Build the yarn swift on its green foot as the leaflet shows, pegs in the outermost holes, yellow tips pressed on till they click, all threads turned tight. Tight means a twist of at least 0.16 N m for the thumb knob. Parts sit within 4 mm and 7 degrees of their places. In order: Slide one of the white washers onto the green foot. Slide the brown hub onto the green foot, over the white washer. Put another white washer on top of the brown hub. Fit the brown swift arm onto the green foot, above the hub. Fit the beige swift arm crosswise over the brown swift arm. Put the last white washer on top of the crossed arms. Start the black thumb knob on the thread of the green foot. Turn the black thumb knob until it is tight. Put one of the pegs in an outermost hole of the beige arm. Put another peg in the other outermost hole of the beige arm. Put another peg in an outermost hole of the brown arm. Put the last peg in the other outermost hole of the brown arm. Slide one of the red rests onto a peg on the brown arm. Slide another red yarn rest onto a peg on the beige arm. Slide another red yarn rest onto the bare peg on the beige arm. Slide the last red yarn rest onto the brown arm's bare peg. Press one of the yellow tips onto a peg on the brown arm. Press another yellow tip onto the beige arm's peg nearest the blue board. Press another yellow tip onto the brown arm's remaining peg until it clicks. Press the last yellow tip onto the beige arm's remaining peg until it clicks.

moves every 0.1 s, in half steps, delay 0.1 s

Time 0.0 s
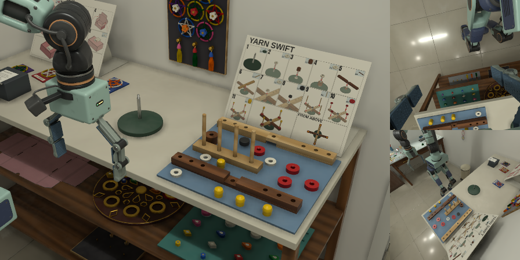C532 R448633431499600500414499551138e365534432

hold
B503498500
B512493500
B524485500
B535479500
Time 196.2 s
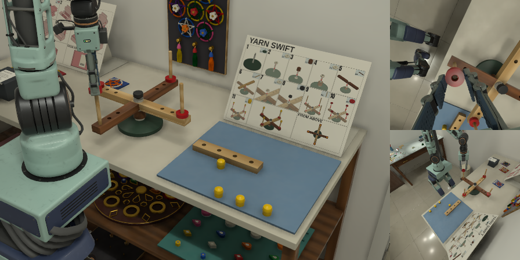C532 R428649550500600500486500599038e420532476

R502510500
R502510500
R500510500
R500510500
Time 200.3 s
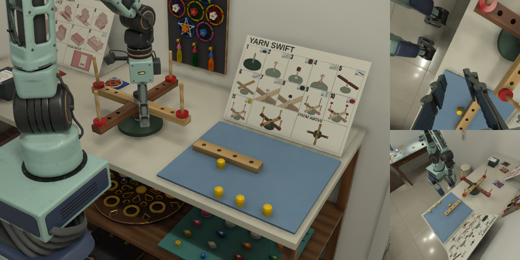C532 R466662525499600501486499599040e423533475

R589540444498500496500
R587540444e528520586
R585540444e543526581
R585540446e560530566
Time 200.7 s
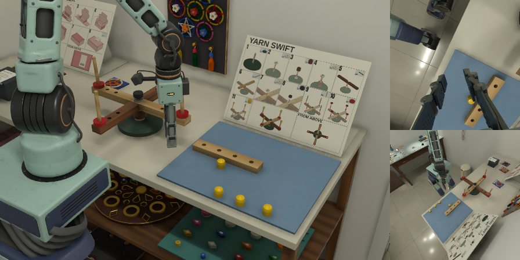C532 R485671513500600500486500599040e428535492

R585540444
R587540444
R585540444
R579542449
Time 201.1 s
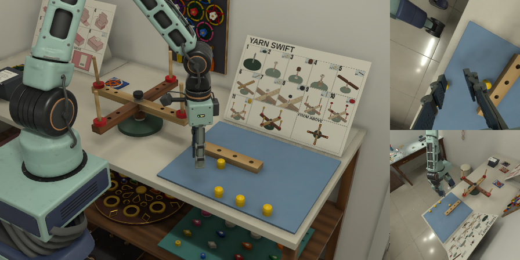C532 R504679501500600500486499599040e443543503

R560540460
R538536473
R517522489
hold
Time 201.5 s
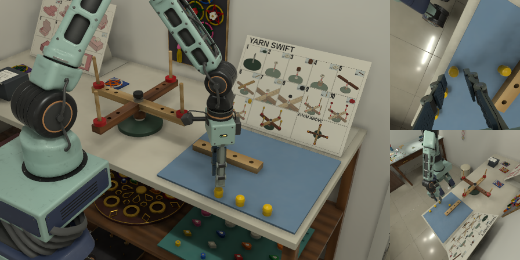C532 R515688494500600501486499599040e459550505

hold
R500498500498500500500
hold
R500500500500500500500
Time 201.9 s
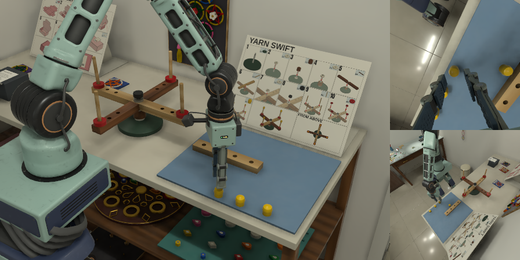C532 R515688494500600500486500599040e460551506

hold
R498504500
R498522500
R498540498
